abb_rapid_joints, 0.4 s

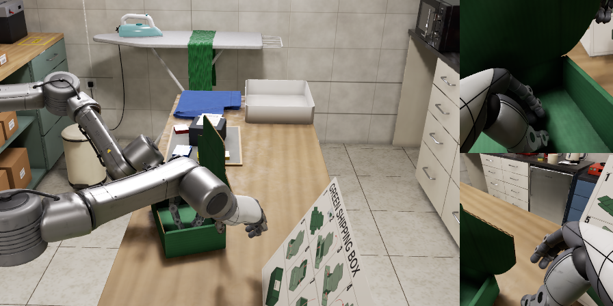R joints 82 48 -74 60 105 -46 29, 867 -214 126, -8 50 -86, 100 8 -5, 49, tips 13 18 134, 25 84 135, 6 84 135, -11 85 131. L joints 85 33 -95 83 54 -39 102, 782 -46 26, -3 -42 -91, -100 -3 5, 19, tips 16 -33 134, 25 -68 136, 7 -68 136, -11 -67 130. Torso joints 664. Base. Camera 626 -1158 792, 21 87 -44, 97 -23 1
T_ROB_R: MoveAbsJ [81.8,48.0,-73.6,59.7,104.7,-45.5,29.1], vmax, fine, tool0;
T_ROB_R: g_MoveTo 49.4;
T_ROB_R: Set_thumb [13.2,18.1,134.1];
T_ROB_R: Set_index [24.9,83.6,135.3];
T_ROB_R: Set_middle [6.3,83.7,135.3];
T_ROB_R: Set_ring [-11.1,84.5,131.0];
T_ROB_L: MoveAbsJ [85.2,32.8,-94.9,83.0,53.8,-39.2,101.5], vmax, fine, tool0;
T_ROB_L: g_MoveTo 19.2;
T_ROB_L: Set_thumb [15.7,-33.0,133.9];
T_ROB_L: Set_index [25.2,-68.4,135.7];
T_ROB_L: Set_middle [6.6,-68.3,135.7];
T_ROB_L: Set_ring [-10.9,-67.2,130.3];
Set_torso [664.1];
Set_base [0.0,0.0,0.0];

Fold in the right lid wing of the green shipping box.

T_ROB_R: MoveAbsJ [82.5,46.7,-76.5,64.4,99.8,-42.1,37.5], vmax, fine, tool0;
T_ROB_R: g_MoveTo 50.0;
T_ROB_R: Set_thumb [13.0,17.5,134.3];
T_ROB_R: Set_index [24.9,84.1,135.3];
T_ROB_L: MoveAbsJ [83.7,31.9,-95.5,81.6,51.7,-38.1,102.6], vmax, fine, tool0;
T_ROB_L: g_MoveTo 19.3;
T_ROB_L: Set_thumb [15.9,-32.8,133.9];
T_ROB_L: Set_index [25.2,-68.2,135.7];
T_ROB_L: Set_middle [6.6,-68.1,135.6];
T_ROB_L: Set_ring [-11.5,-70.8,131.6];
Set_torso [666.6];
Set_base [-0.1,0.0,0.0];
